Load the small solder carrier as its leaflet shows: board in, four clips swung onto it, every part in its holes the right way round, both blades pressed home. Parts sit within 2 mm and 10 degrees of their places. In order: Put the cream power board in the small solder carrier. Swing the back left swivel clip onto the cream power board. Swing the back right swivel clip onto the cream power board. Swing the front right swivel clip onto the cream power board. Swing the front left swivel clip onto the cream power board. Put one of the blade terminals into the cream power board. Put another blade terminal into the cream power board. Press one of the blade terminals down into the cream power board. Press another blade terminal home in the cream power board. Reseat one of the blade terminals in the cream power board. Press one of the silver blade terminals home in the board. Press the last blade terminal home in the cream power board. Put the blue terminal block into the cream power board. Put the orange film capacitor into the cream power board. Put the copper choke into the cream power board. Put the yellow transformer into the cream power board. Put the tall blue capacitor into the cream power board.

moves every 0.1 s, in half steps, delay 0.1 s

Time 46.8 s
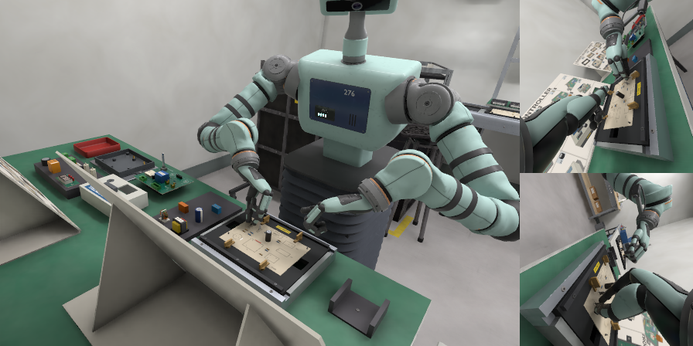C526 R502598400480589459572484432003t513528605i513551606m505537559e466585496 L534593378477596486597523493000t552418567i519454569m504453573e632583389

R463478534504498505500m500500502 L449504533505548482500t497499499i500501499e423474461
R448488547505496507500 L448506535504548481500t497499499e418478470
R437498554505496507500m500500502 L448510535504546481500t497499500i500501499m500501499e412480476
R437504554507496508500 L454512534504542481500t497499500m500501499e417484485
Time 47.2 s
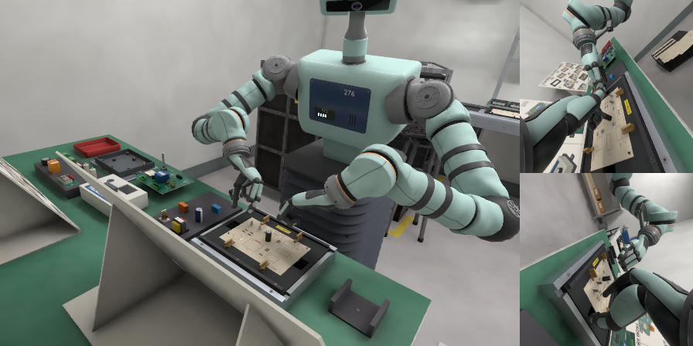C526 R493594408477589461574489433021t512516605i512563606m505537561e459580505 L523596386488599496590509458000t548417565i519455568m504454571e614577382

R445508549507496508500 L461512529503536486500i500501499m500501499
R459512537507496508500 L468512521501530489500m500501499
R476516523507496508500 L477512517502522492500i500501499m500501499
R488512514505498507500 L487508511501512494500m500501499
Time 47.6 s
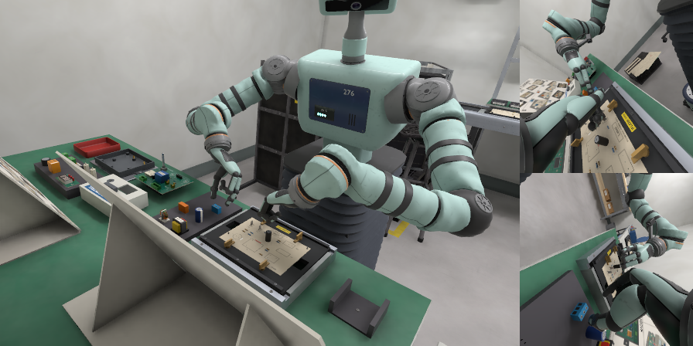C526 R482597417473589464576497435022t512515605i512563606m505537562e455577514 L515599392498600500577501436000t546416566i519456567m504455570e600575381

Li500501499m500501499
R501498503 Lm500501499
Li500501499m500501499
Lm500501499
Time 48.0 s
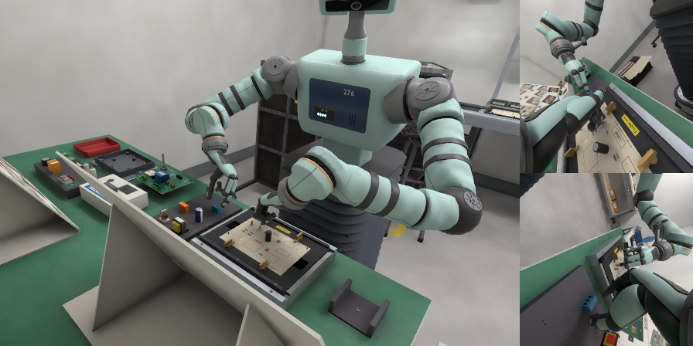C526 R481598418471589465577500436022t512515605i512563606m505537562e455577514 L514600392500600500575500433000t546416566i519457566m504456569e599575382

Li500500499m500501499
Li500500499m500501499
R504498500 L502498501t507503501i500500497m500500497
hold
R502496501 Lm500499499
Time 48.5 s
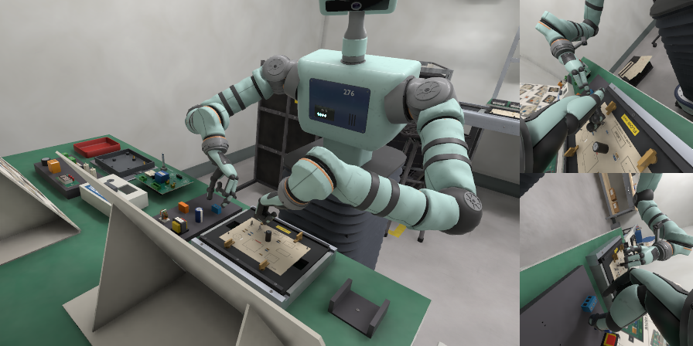C526 R481599418471589465577500436022t512515605i512563606m505537562e455577514 L514600392500600500575500434000t550418566i519457563m504457566e599575382

Lt504501501
hold
L500498500
L500508500
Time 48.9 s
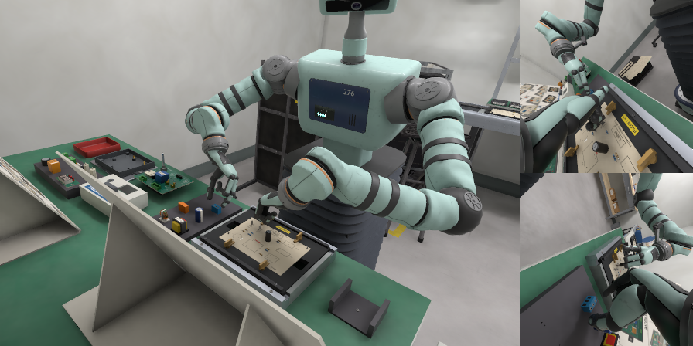C526 R481599418471589465577500436022t512515605i512563606m505537562e455577514 L514600392500600500575500434000t554419567i519457563m504457566e599575382

L502518501t500501500
L502520501
L502518501t500501500
L504518500500500500500
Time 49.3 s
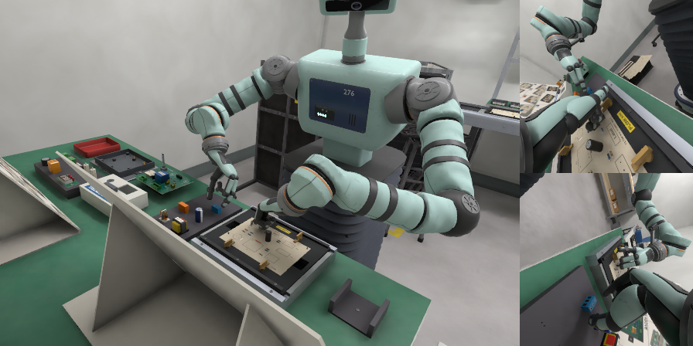C526 R481598418471589465577500436022t512515605i512563606m505537562e455577514 L513604392500600500575501434000t554420567i519457563m504456565e599577383

L504520497
L504518497m500501500
L504516497t500499500
L504506497m500502501
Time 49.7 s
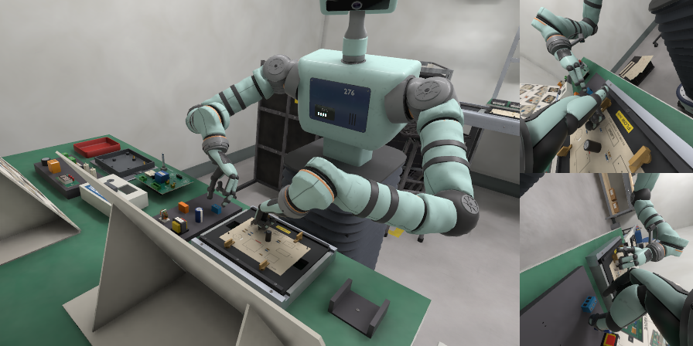C526 R481599419471589465577500436022t512515605i512563606m505537562e455577514 L513604393498600501575502433000t554420567i519457563m504455565e600578383

L503494499
L502486501m500503500
L499480502
L489480512m500500499
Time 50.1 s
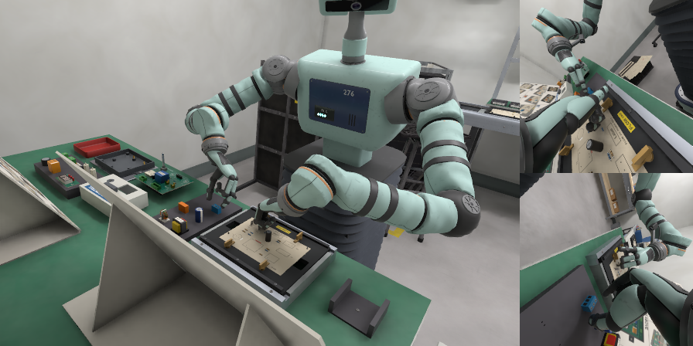C526 R481599418471589466577500436022t512515605i512563606m505537562e455577514 L513603392500600500575500434000t554419567i519457563m504458566e599576382

L478486522m500499500
L479496520
L488502514
L496506507
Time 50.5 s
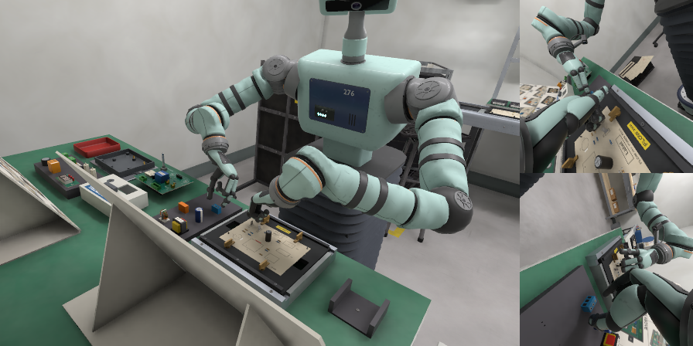C526 R481599418471589465577500436022t512515605i512563606m505537562e455577514 L509602396500600500575500434000t554419567i519457563m504457566e595575383

L501510503
L502514501
L503516499
L503518499
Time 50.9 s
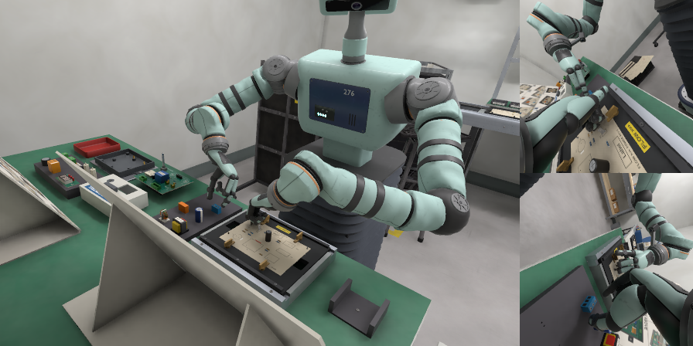C526 R481598418471589465577500436022t512515605i512563606m505537562e455577514 L509604396499600500575501433000t554419567i519457563m504457565e595577384

L503520499
L504520497m500500501
L504518497m500500502
L503506499
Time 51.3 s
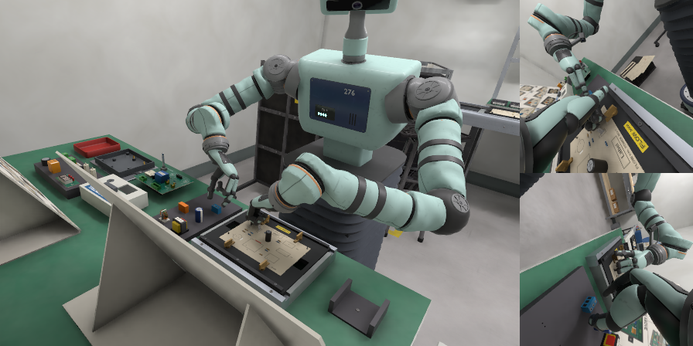C526 R481598419471589465577500436022t512515605i512563606m505537562e455577514 L509604396498600501575502434000t554419567i519457563m504457564e596578384

L500494500
L500478500m500500502
L501466503
L503472504m500500499
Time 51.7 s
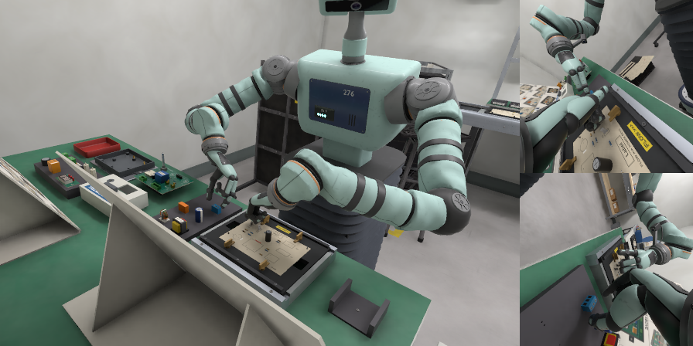C526 R481599418471589465577500436022t512515605i512563606m505537562e455577514 L509601396500600500575500434000t554419567i519457563m504457567e595575382

Lm500500499
hold
L502498501
R503496499t500505500i500495500 Le497508505
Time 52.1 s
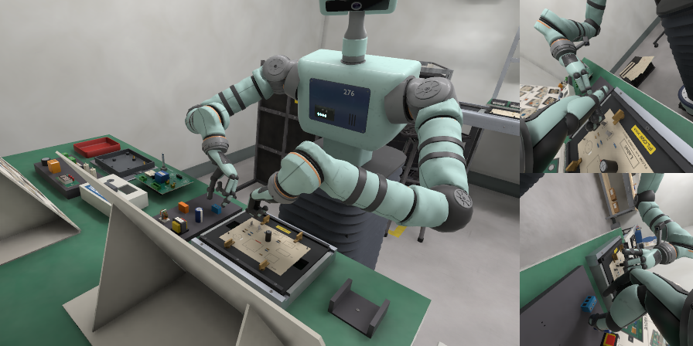C526 R481599418471589465577500436022t512515605i512563606m505537562e455577514 L509600396500600500575500433000t554419567i519457563m504457566e595574382

R511486492t500507500i500493500 L511490497500494504500
R523478483t500507500i500493500 L522484489499486506500
R543474469t500506500i500493500 L533482482497476510500
R557478456t500505500 L541482475498468512500
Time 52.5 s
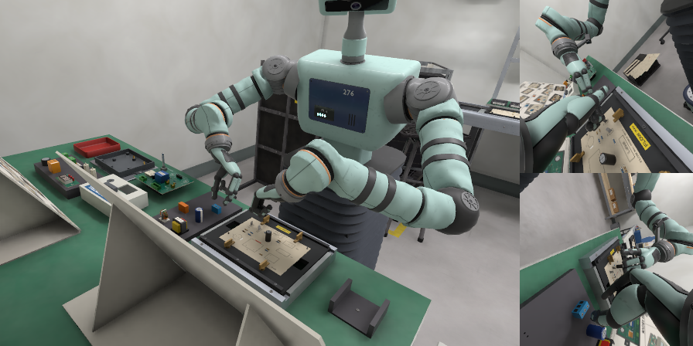C526 R486595414471589465577500436010t513523605i512555606m505537562e456576508 L513597394495600499581503442000t554419567i519457563m504457566e602575382

R568482444t500504499i501494499e531504421 L549482470498462515500
R574486441i500498499e540506417 L555484467497458517500
R570490445t500501500 L559486464496456519500
R561496452 L558486466495454520500e582524530
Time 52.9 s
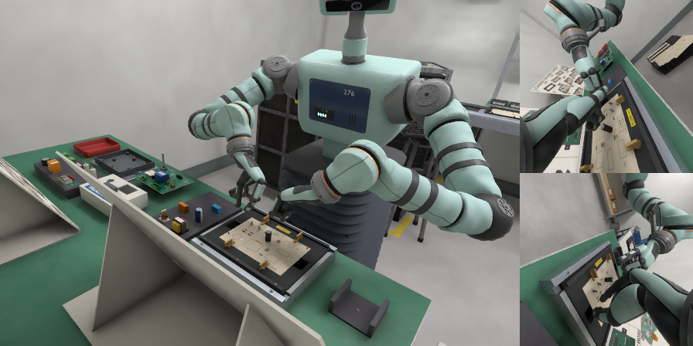C526 R501593401471589466576500436005t513527604i513551605m505537562e463576490 L524594385483598493594514470000t554419567i519457563m504457566e621579384

R544504467 L557490468496454519500e575526538
R526510482497500501500 L556494465496454519500e571526542
R511508492 L555496467495454518500e562530549
L554500469496456516500e550534553
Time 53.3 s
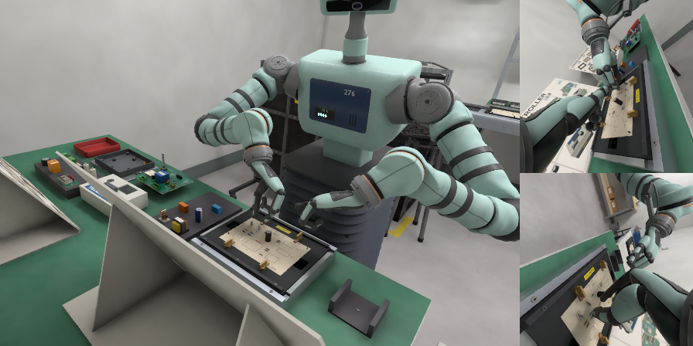C526 R508595395471589465576500436005t513526605i513551605m505537562e468577484 L537592377473595483596528504000t554419567i519457563m504457566e638584393

L546502471496460516500
L539504476497466514500
L530506483497474510500
L522508489497480505500
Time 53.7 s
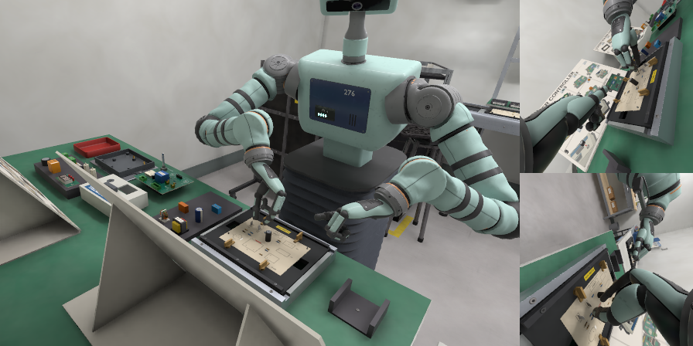C526 R508595395471589465577500436005t513526605i513551605m505537562e468577484 L545593370468591474588538528000t554419567i519457563m504457566e645591404

L512504495
hold
L499498502500500500500
hold
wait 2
